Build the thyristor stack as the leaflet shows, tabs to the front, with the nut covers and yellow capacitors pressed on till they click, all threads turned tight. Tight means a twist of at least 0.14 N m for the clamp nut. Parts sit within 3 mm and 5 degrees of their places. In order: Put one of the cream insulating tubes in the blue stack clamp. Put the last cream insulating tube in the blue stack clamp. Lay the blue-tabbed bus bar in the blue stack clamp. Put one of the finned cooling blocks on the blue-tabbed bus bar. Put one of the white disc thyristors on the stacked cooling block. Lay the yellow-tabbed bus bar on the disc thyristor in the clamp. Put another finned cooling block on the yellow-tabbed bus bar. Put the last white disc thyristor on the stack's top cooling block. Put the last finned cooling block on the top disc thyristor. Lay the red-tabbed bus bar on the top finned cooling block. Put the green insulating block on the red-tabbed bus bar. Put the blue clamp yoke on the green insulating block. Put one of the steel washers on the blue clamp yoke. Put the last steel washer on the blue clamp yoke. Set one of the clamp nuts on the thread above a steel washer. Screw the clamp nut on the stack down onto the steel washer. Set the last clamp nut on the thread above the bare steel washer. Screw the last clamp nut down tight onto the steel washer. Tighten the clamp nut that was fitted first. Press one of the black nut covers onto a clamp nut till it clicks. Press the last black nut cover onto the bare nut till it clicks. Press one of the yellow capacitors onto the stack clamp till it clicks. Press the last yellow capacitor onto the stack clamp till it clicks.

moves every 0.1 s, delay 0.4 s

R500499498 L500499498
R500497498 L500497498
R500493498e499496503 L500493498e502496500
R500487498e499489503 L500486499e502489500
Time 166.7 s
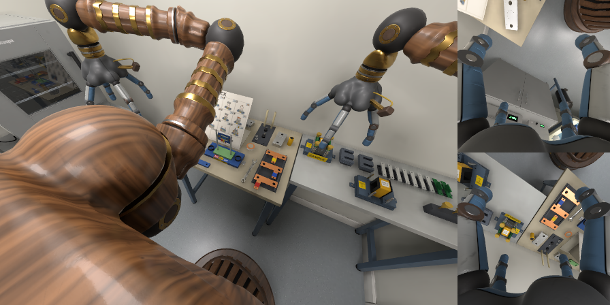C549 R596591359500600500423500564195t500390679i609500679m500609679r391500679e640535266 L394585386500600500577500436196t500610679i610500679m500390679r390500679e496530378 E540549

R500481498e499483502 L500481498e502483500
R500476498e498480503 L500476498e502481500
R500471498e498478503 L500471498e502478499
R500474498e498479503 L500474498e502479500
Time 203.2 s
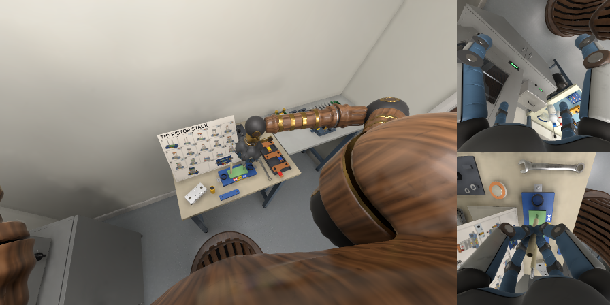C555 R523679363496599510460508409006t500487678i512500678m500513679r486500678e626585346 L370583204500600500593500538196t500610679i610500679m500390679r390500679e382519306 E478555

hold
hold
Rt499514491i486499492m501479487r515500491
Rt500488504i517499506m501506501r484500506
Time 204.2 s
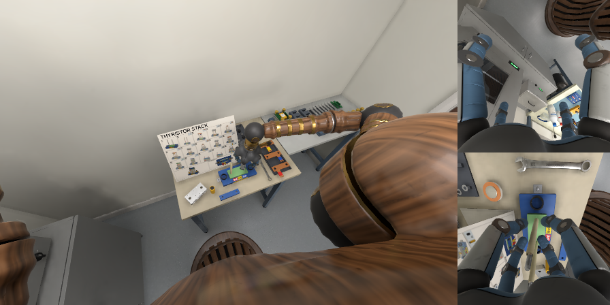C555 R523683363496599510460508409098t500438689i580500689m501556688r419500689e626588346 L370583204500600500593500538196t500610679i610500679m500390679r390500679e382519306 E478555

Rt500493497r493500494
Ri502500498
R502493500500499499500t500512500i503500497m500495500r497500497
R505482501499498499500t500514500m500490500
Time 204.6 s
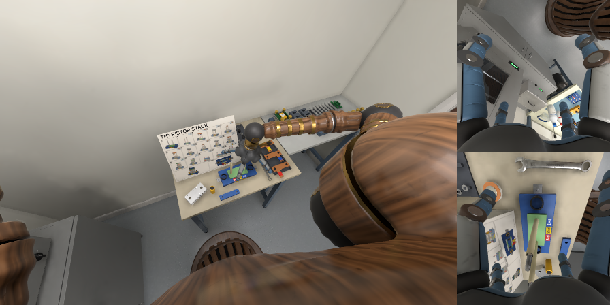C555 R523683363496599510460508409195t500391680i644500659m500608680r360500663e626588346 L370583204500600500593500538196t500610679i610500679m500390679r390500679e382519306 E478555

R511478505499496499500t500512500m500489500
R520484510499494499500t500507499m500490499
R526492514499494499500t500505499m500490499
R529499516499494499500t500504500m500490500
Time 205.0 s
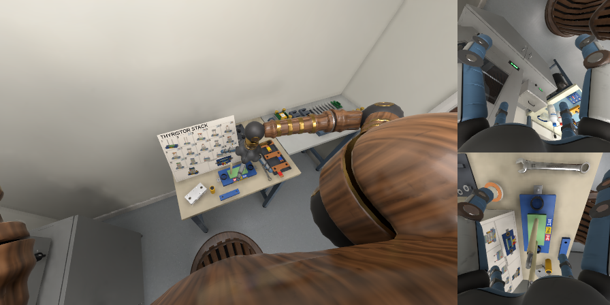C555 R524680363497599510461508408184t500400679i642500661m500603680r358500661e627585346 L370583204500600500593500538196t500610679i610500679m500390679r390500679e382519305 E478555

R530504516499494499500t500506500m500488500
R529507516498494499500t500507500m500488500
R528508516499494499500t500508500m500489500
R527508515499494499500t500508500m500488500
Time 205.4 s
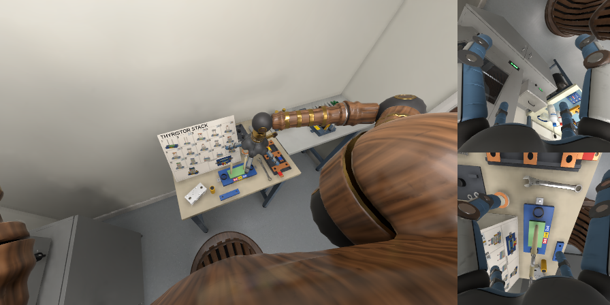C555 R534676369498600508470507405162t500408679i642500661m500590679r358500661e633576341 L370583204500600500593500538196t500610679i610500679m500390679r390500679e382519306 E478555

R527509514499494499500t500508500m500488500
R528510514499494499500t500507500m500488500
R528510515499494499500t500508500m500488500
R527510515499494499500t500508500m500488500
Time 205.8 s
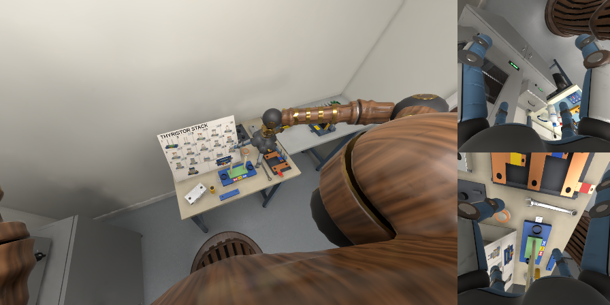C555 R546680376498600505479505402139t500417679i642500661m500576679r358500661e638573336 L370582204500600500593500538196t500610679i610500679m500390679r390500679e382519305 E478555

R526511515499494499500t500509500m500488500
R526512514499494499500t500511500m500488500
R526513514499494499500t500512500m500488500e501500499
R526513514499494500500t500512500m500488500e500500500
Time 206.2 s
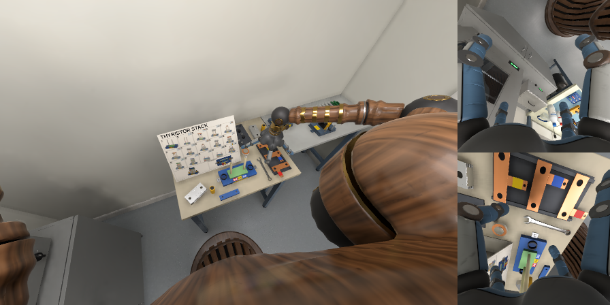C555 R558685383499600503489503401114t500427679i642500661m500561679r358500661e641572332 L370582204500600500593500538196t500610679i610500679m500390679r390500679e382519306 E478555

R523514513500494499500t500512500m500487500e499503501
R519516510500494499500t500512500m500488500
R513513506500496499500t500512500m500494500
R506506502500498500500t500512500m500495500
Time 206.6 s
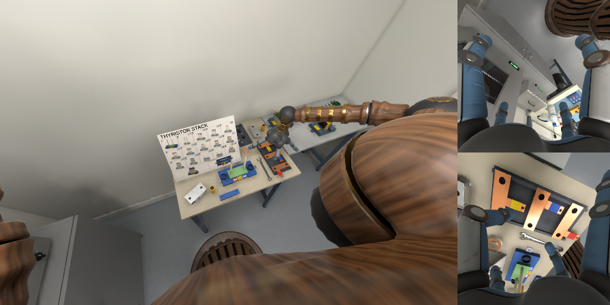C555 R570690390499600500498500400085t500442679i642500661m500547679r358500661e642571331 L370582204500600500593500538196t500610679i610500679m500390679r390500679e382519305 E478555

Rt500512500
Rt500502499m500494498
Rt500507497i501500499m500486494r499500499
Rt500501500i504500496m500499500r496500496
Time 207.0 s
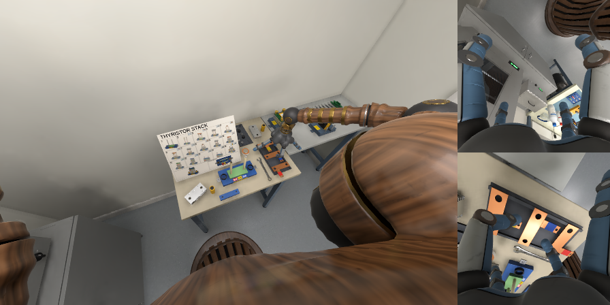C555 R576696393500600500505500400059t500457679i642500661m500536679r358500661e642574331 L369582204500600500593500538196t500610679i610500679m500390679r390500679e382519305 E478555

Rt500507498i502500498m500494497r498500498
Rt500512495i499500500m500487493r501500501
Rt500500501i505500495m500506502r495500496
Ri508500493r495500496
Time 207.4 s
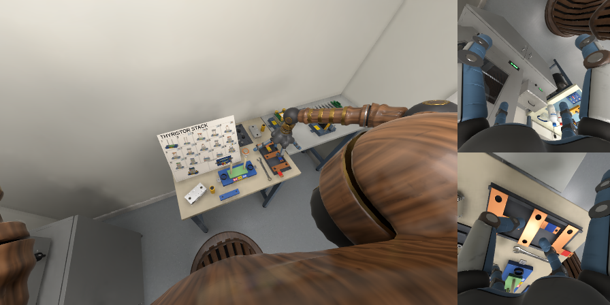C555 R576696393500600500505500400042t500465677i641500662m500527676r359500662e642574331 L370582204500600500593500538196t500610679i610500679m500390679r390500679e382519305 E478555

Ri510500491
Ri505500496r497500497
Ri503500497
R499501499i502500498
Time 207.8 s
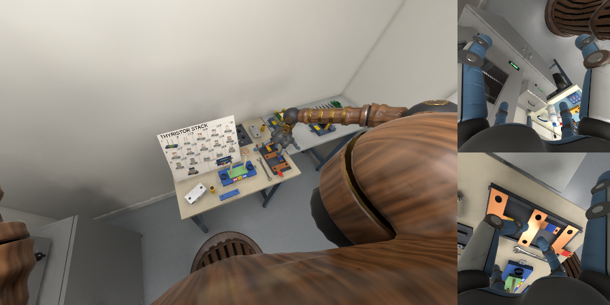C555 R576696393500600500505500400041t500468677i640500663m500529677r357500660e642574331 L370582204500600500593500538196t500610679i610500679m500390679r390500679e382519305 E478555

R499511499i501500499
R498522498
R498522498
R499515499
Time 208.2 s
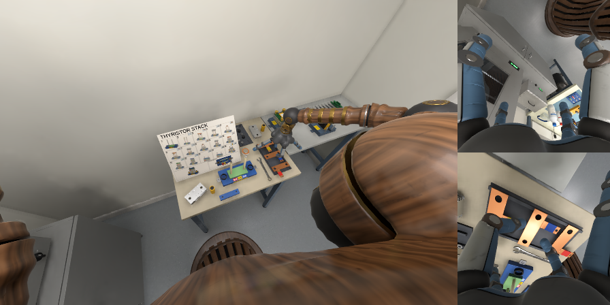C555 R576696393500600500505500400048t500466678i646500658m500534679r354500658e642574331 L370582204500600500593500538196t500610679i610500679m500390679r390500679e382519305 E478555

R500507499
hold
hold
Rt500504500m500495500
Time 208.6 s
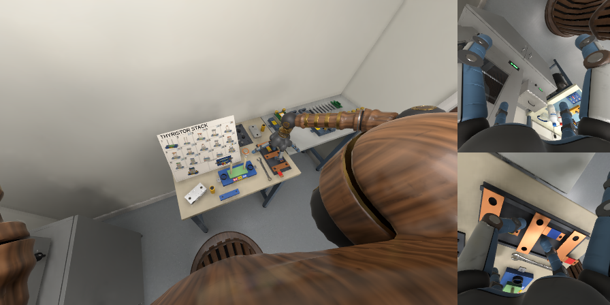C555 R575705393500600500505500400048t500466678i646500657m500534679r354500657e640580331 L370582204500600500593500538196t500610679i610500679m500390679r390500679e382519305 E478555

Rt500510500m500490500
Rt500511500m500489500
Rt500511500m500489500
Rt500501499m500497498r501500501
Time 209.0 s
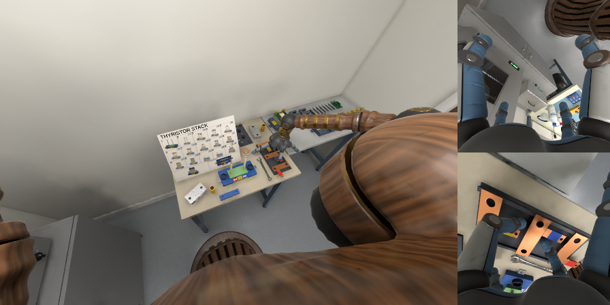C555 R576706393500600500505500400046t500466678i646500658m500533679r354500657e640581332 L370582204500600500593500538196t500610679i610500679m500390679r390500679e382519306 E478555

Rt500506495i495500504m500488493r506500505
Rt500512492i493500506m500481488r507500506
Rt500513492i492500506m500480488r508500506
R500495498t500514493i492500506m500480489r508500506
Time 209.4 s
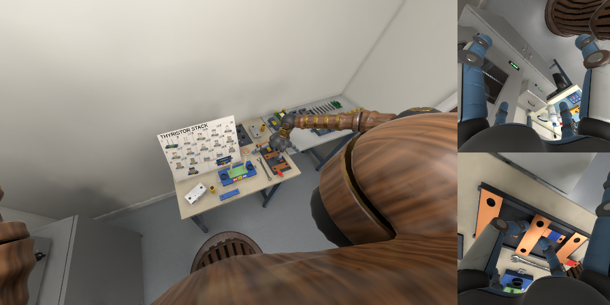C555 R576705394500600500505500400032t500474680i646500658m500526680r354500657e640581332 L370582204500600500593500538196t500610679i610500679m500390679r390500679e382519306 E478555

R500489498i492500506m501481490r508500506
R500480499i492500505m502481490r508500505
R499471499i492500505r508500505
R499473499i492500505r508500505
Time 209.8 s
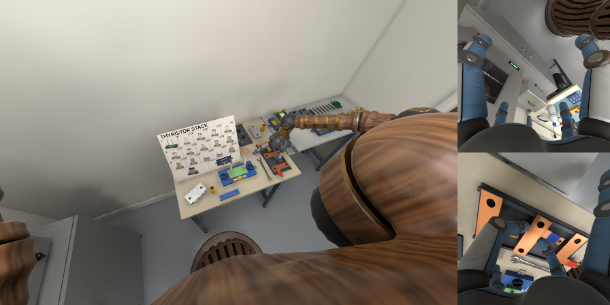C555 R576705393500600500505500400029t500475677i637500665m499524677r363500665e640580331 L370582204500600500593500538196t500610679i610500679m500390679r390500679e382519305 E478555

R499486499i492500505r508500505
Ri491500505r509500505
hold
Ri494500503r505500502
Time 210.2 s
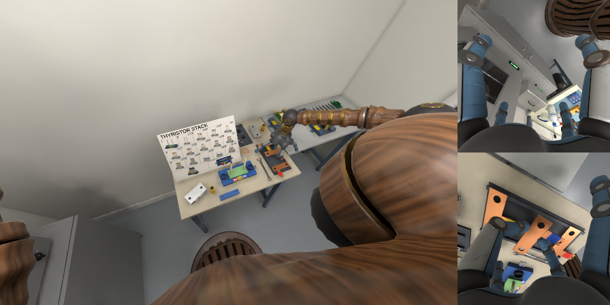C555 R576696393500600500505500400029t500475678i628500671m499524678r373500671e642574330 L369582204500600500593500538196t500610679i610500679m500390679r390500679e382519305 E478555

Ri495500502r504500502
hold
hold
R499498499
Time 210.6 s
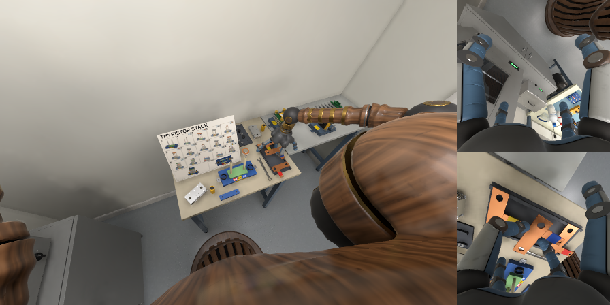C555 R576695393500600500505500400029t500475678i619500676m500524678r381500676e642574330 L370582204500600500593500538196t500610679i610500679m500390679r390500679e382519305 E478555

hold
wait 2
R496485496e499489503
R491471494499499500500e500480503
R483462490499498500500e499477504
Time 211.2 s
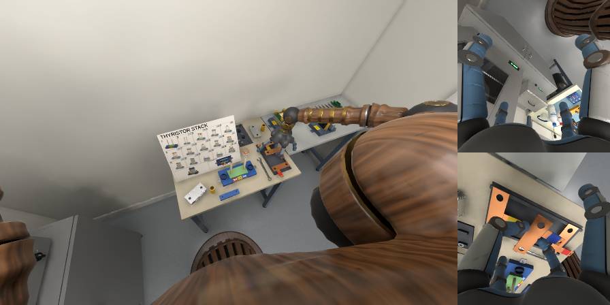C555 R575695393500600500505500400029t500475678i615500677m500524678r384500677e642574330 L370582204500600500593500538196t500610679i610500679m500390679r390500679e382519305 E478555

R474460485499498501500e497480505
R469461482499498501500e496481507
R466465480498499501500e492482511 Le503503503
R464469479498499501500e491486512
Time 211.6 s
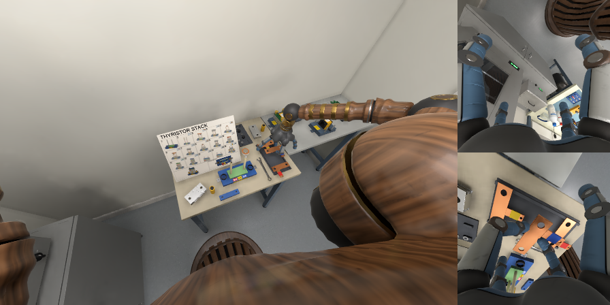C555 R572685391500600499506499400029t500475678i615500677m500524678r384500677e642567331 L369582204500600500593500538196t500610679i610500679m500390679r390500679e381519305 E478555

R463469480498498501500e490487513
R462471478498498501500e488488515
R460472478498498502500e485489517
R460474478e484491518
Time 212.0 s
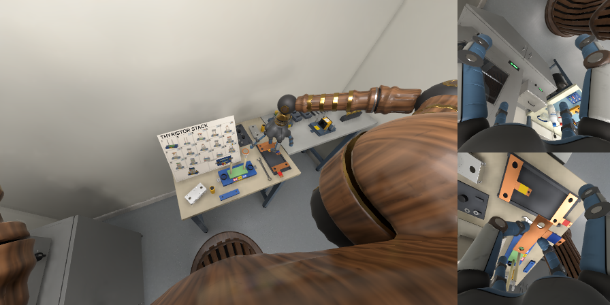C555 R557670383499600498509498400029t500475678i615500677m500524678r384500677e640559334 L370583204500600500593500538196t500610679i610500679m500390679r390500679e382519306 E478555

R460477476498498501500e480493521
R458479476498498501500e478495523
R458484476498498501500e474499525
R460497477498498502500e472508525
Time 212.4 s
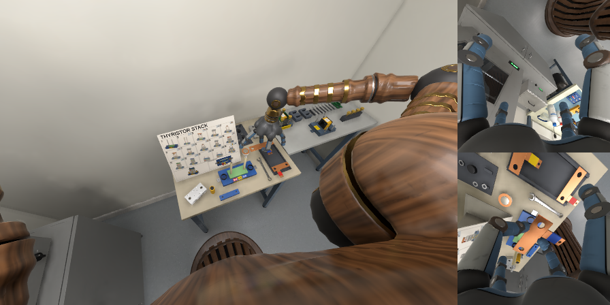C555 R541658374497600496511497401029t500475678i615500677m500524678r384500677e635554340 L370582204500600500593500538196t500610679i610500679m500390679r390500679e382519305 E478555

R464509480e473513524
R476518486499499501500
R490521493
R498514496500499501500
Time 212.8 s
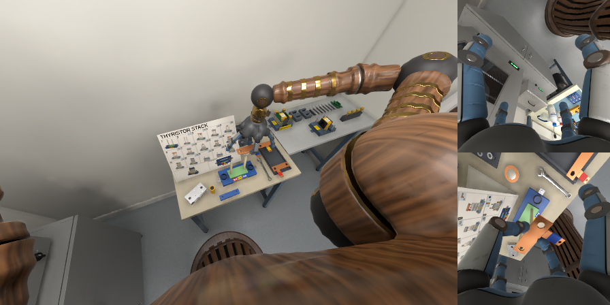C555 R523653364496600494514495401029t500475678i615500677m500524678r384500677e624553350 L370582204500600500593500538196t500610679i610500679m500390679r390500679e382519306 E478555

hold
R501499499500500501500
hold
hold
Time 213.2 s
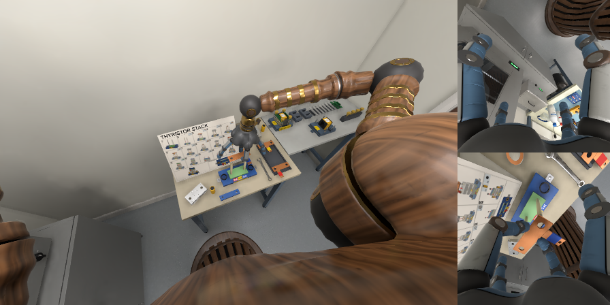C555 R517661360496600493516494401029t500475678i615500677m500524678r384500677e619560355 L370583204500600500593500538196t500610679i610500679m500390679r390500679e382519305 E478555

R500501499500500501500
R500504499499499502500
R500509499
R500513499
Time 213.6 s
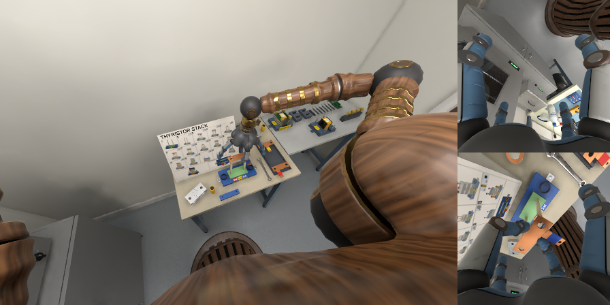C555 R516661360495600493516494401029t500475678i615500677m500524678r384500677e619560355 L370583204500600500593500538196t500610679i610500679m500390679r390500679e382519305 E478555

R500515499
R500516499
R500518499
R500522498
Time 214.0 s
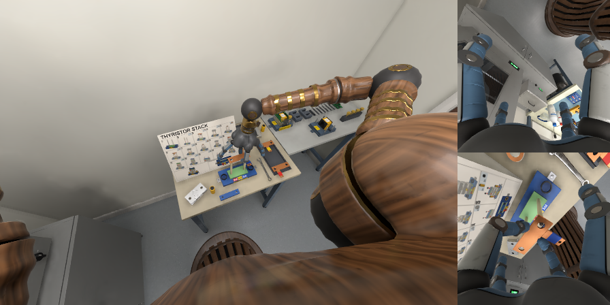C555 R516665360493599492517493402029t500475678i615500677m500524678r384500677e620563354 L370583204500600500593500538196t500610679i610500679m500390679r390500679e382519305 E478555

R500525498e494516503
R500526499e494516503
R500527499e493516503
R501526499e493517502
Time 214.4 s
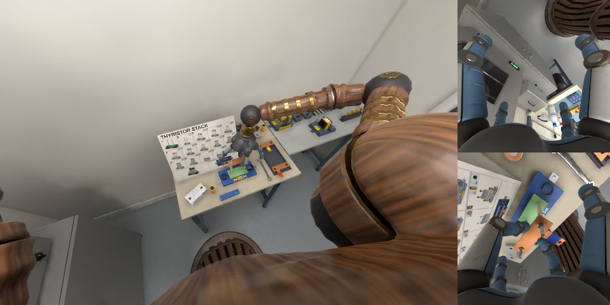C555 R516674360493599492517493402029t500476678i615500677m500524678r384500677e619570355 L370583204500600500593500538196t500610679i610500679m500390679r390500679e382519305 E478555

R501521499
R500515498
R500507499
hold
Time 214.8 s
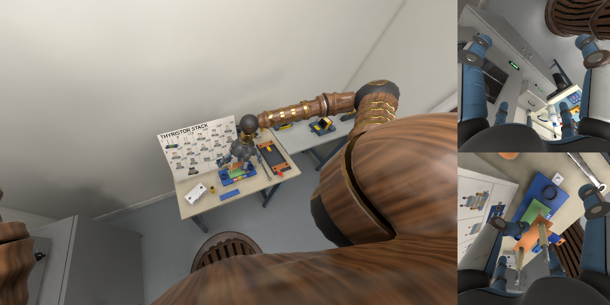C555 R516686360493599492517493402029t500476678i615500677m500524678r384500677e617576356 L370582204500600500593500538196t500610679i610500679m500390679r390500679e382519305 E478555

hold
hold
Rt500506497m501490495
R500497499t500499500m500499500
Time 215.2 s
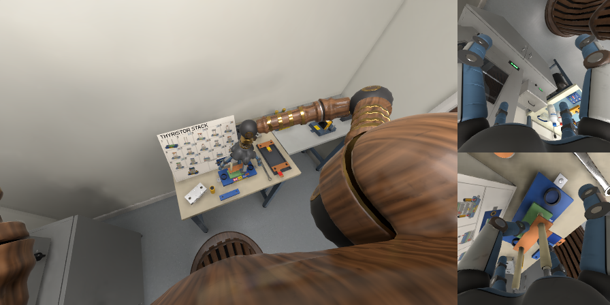C555 R516690360493599492517493402029t500476678i615500677m500524678r384500677e617579356 L370582204500600500593500538196t500610679i610500679m500390679r390500679e382519305 E478555

R500489499m500501500
R500482498t500499500m500501500
R500479498t500495500i509500496m500506500r491500496
R501481499t500493501i517500491m500508501r483500491
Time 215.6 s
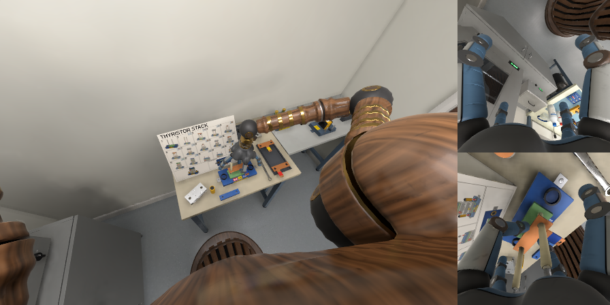C555 R516690360493599492517493402031t500474678i615500677m500525678r384500677e617579356 L370582204500600500593500538196t500610679i610500679m500390679r390500679e382519305 E478555

R500488499t500494501i517500490m500507501r483500490
Rt500496501i516500489r486500491
Ri514500490m500502500r488500491
Ri510500492r490500491
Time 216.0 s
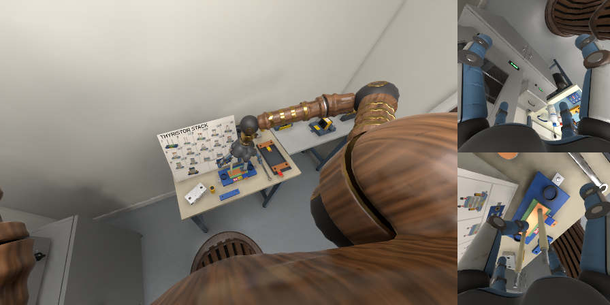C555 R516682360493599492517493402039t500470678i623500674m500529678r376500674e618574355 L370582204500600500593500538196t500610679i610500679m500390679r390500679e382519305 E478555

Ri507500494m500501500r492500493
Ri504500496
Ri503500498
R501500500
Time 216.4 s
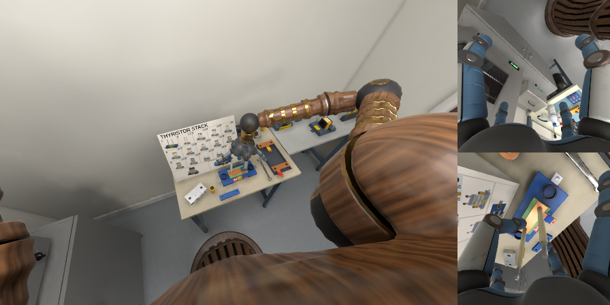C555 R516681360493599492517493402047t500466679i641500661m500533679r359500662e618573355 L370582204500600500593500538196t500610679i610500679m500390679r390500679e382519305 E478555

hold
hold
hold
Rt500496501i498500501m500504501r502500501
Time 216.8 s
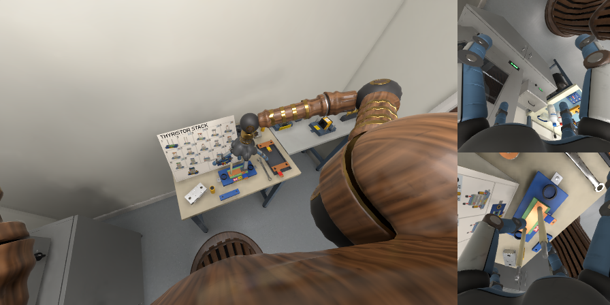C555 R516681360493599492517493402048t500466679i646500657m500534679r354500658e618573355 L370582204500600500593500538196t500610679i610500679m500390679r390500679e382519305 E478555

Rt500478506i490500508m500522506r510500508
Rt500454506i478500515m500549506r522500515
Rt500441501i470500518m500564500r530500518
Rt500451495i474500514m500554494r526500514
Rt500469493i484500507
Rt500485496
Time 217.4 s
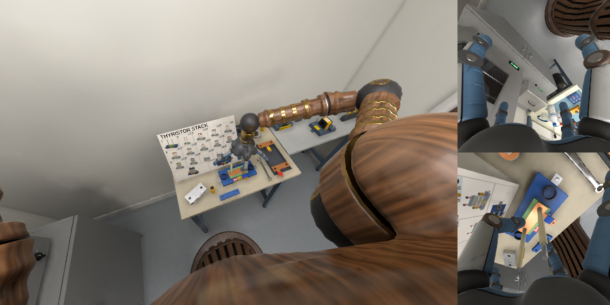C555 R517681360493599492517493402075t500452683i640500662m500547683r360500662e618573355 L370582204500600500593500538196t500610679i610500679m500390679r390500679e382519305 E478555

Rt500493498
Rr501500500
Rt500501500
R501490500500501499500t500511500i495500500m500495500r506500500
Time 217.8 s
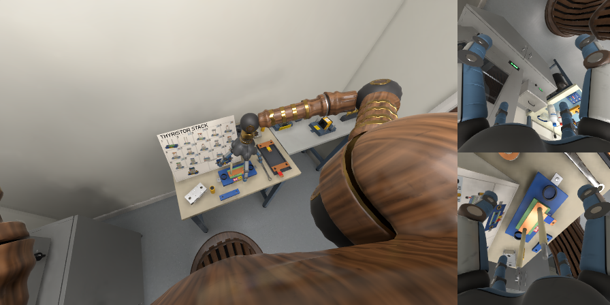C555 R517681360493599492517493402195t500393680i611500679m500608680r389500679e618573355 L370582204500600500593500538196t500610679i610500679m500390679r390500679e382519305 E478555

R504475502501503499500t500514500i489500500m500489500r511500500
R512467510501506499500i489500500m500489500r511500500
R525470521500508499500t500507500i489500500m500489500r510500500
R533478531500509499500t500505500i489500500m500489500r510500500e519479485
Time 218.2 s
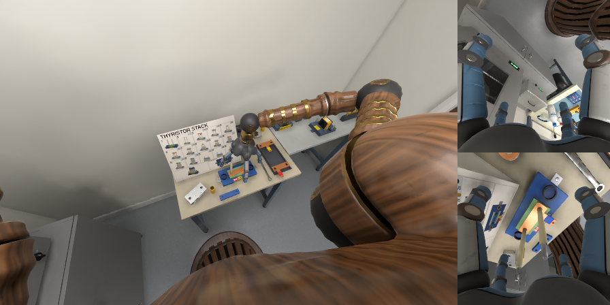C555 R517681360493599492516493402195t500390679i609500679m500609679r391500679e618572355 L370582204500600500593500538196t500610679i610500679m500390679r390500679e382519305 E478555

R536488537500509498500t500505500i489500500m500489500r510500500e515483487
R535497542501510498500t500506500i489500500m500489500r510500500e511493490
R533503544501510498500t500507500i489500500m500489500r510500500e506500494
R530506545501509498500t500508500i489500500m500489500r511500500e502504498
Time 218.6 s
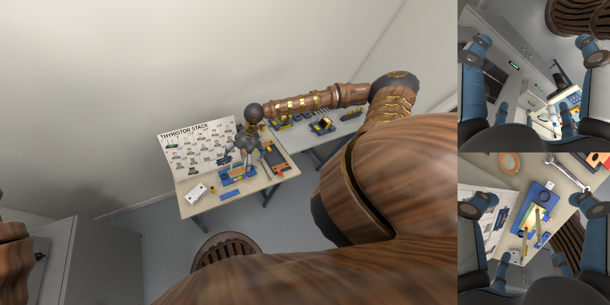C555 R524668368494600493507494400171t500404679i595500679m500595679r405500679e626563350 L370582204500600500593500538196t500610679i610500679m500390679r390500679e382519305 E478555

R527509545502509498500t500508500i489500500m500489500r511500500e499507502
R525511545502509498500t500508500i489500500m500489500r511500500e496509504
R523512546502509498500t500508500i489500500m500489500r511500500e489510510
R519515547502510498500t500509500i495500500m500490500r511500500e487512512
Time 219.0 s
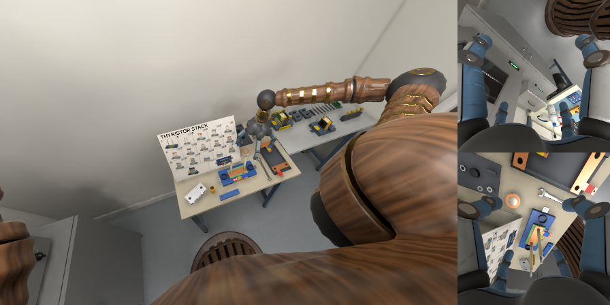C555 R539668386496600494492494400149t500413679i581500679m500581679r417500679e629562346 L370582204500600500593500538196t500610679i610500679m500390679r390500679e382520305 E478555

R516516548502510498500t500509500i495500500m500495500r505500500e482515515
R511518549502509498500t500510500i496500500m500497500r505500500e477519518
R504519549503509498500t500500499m500497499r503500499e471518522
R496524547503509498500t500505499i489500498m500489498r512500498e465523524
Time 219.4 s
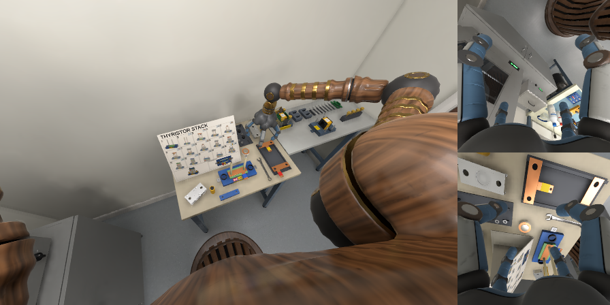C555 R549673407497600496478495403125t500423679i568500679m500568679r431500679e626566349 L370582204500600500593500538196t500610679i610500679m500390679r390500679e382520305 E478555

R488524545503509499500t500505500i499500500m500499500r501500500e460524524
R485526536502508499500t500505500e459523522
R486527523502507498500t500503501m500505501
R490520512503505498500t500501500
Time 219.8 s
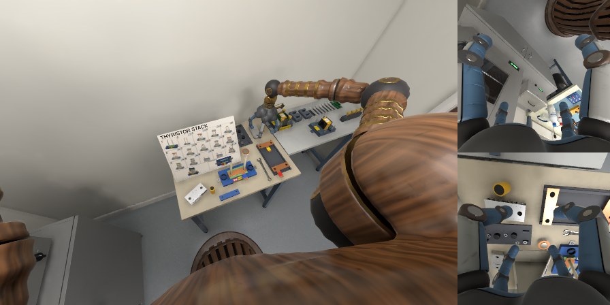C555 R553682429499600497464497407112t500431679i564500679m500563679r437500679e615574357 L370582204500600500593500538196t500610679i610500679m500390679r390500679e382519305 E478555

R495509503
hold
hold
hold
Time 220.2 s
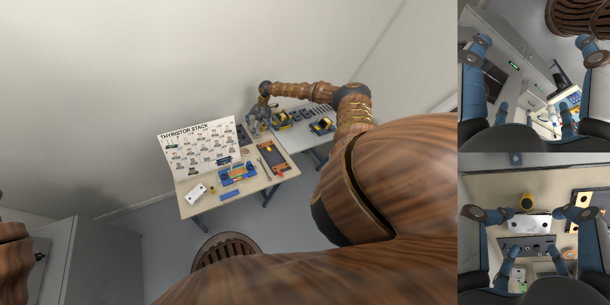C555 R549694443500600498454498411106t500436679i563500679m500562679r438500679e602583363 L370582204500600500593500538196t500610679i610500679m500390679r390500679e382519304 E478555

hold
hold
R498499499
R498498499
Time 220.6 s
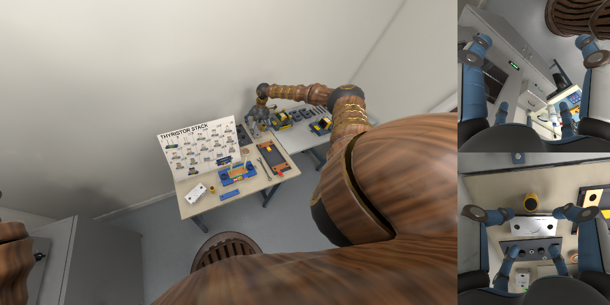C555 R548695443501600500453500412106t500437679i563500679m500563679r438500679e602583364 L370582204500600500593500538196t500610679i610500679m500390679r390500679e382519305 E478555

hold
hold
hold
R500512499
